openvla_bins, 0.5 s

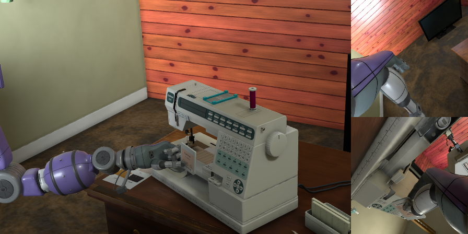R 21 119 1537, 67 7 -74, 72 -29 63, 0, tips 16 38 124, 16 54 125, 7 44 68, -10 41 60. L -488 -397 1847, 7 92 39, -62 34 -71, 96, tips 15 12 123, 21 -106 124, 4 -106 125, -13 -107 122. Camera 851, -7 -92 -39

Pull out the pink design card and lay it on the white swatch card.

86 128 165 163 107 185 1 128 132 127 129 126 127 128 128 126 128 128 127 128 128 128 128 128 128 255 128 128 128 128 128 128 128 128 128 128 128 128
